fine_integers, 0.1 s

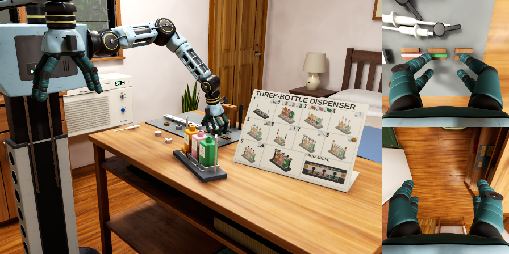R 555 -125 383, 0 0 -100, 0 100 0, 112, tips 19 -66 131, 19 66 131, -19 66 131, -19 -66 131. L 265 672 45, 0 21 -98, 100 0 0, 49, tips 19 33 131, 19 -33 131, -19 -32 131, -19 33 131. Base. Camera 1317 -443 548, -70 64 -31, 67 74 1
55525,-12524,38260,-25,-31413,18,11170,1857,-6585,13116,1857,6570,13121,-1857,6570,13121,-1857,-6570,13121,26543,67234,4528,-21068,-21101,-2232,4898,1889,3268,13079,1857,-3250,13117,-1857,-3244,13091,-1857,3262,13061,0,0,0

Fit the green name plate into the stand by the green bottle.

55522,-12521,38256,-24,-31404,19,11170,1857,-6583,13117,1857,6567,13123,-1857,6567,13123,-1857,-6567,13123,27024,67201,4421,-21075,-21109,-2239,4906,1889,3291,13081,1857,-3254,13067,-1857,-3296,13051,-1857,3300,13065,16,-4,-1
